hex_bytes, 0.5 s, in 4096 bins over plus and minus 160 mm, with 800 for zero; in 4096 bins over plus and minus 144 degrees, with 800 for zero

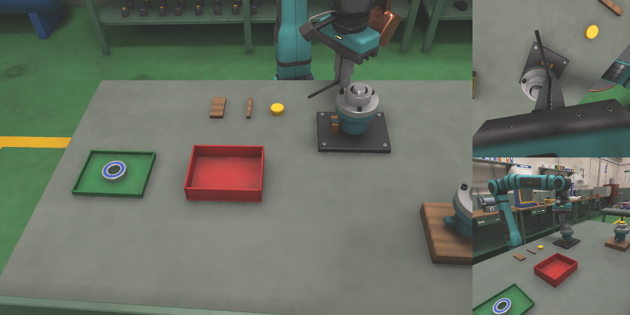R 177 526 697, 1 100 1, -56 0 83, 4. Camera 662, -5 73 68, 100 7 0

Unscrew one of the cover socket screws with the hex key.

7F97EA7A57FE7FD5FDFF0
